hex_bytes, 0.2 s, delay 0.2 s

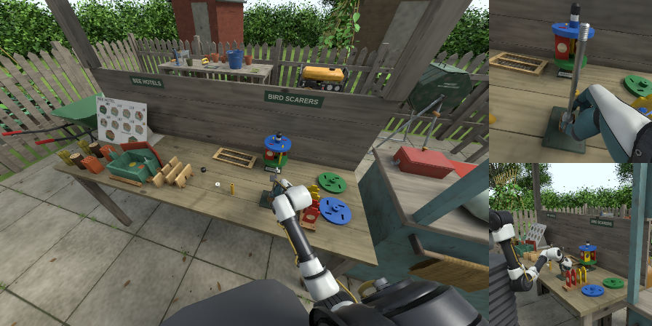R 135 624 469, -44 87 23, 46 0 89, 10, tips 16 28 124, 15 61 126, 6 44 64, -10 42 57, -21 41 52. Base. Camera 689, 0 68 73, 100 0 0

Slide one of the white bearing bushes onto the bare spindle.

8027F87F2800800800E707F47B280D7F385A8198007FF7E88007FF7EA800800800800800800
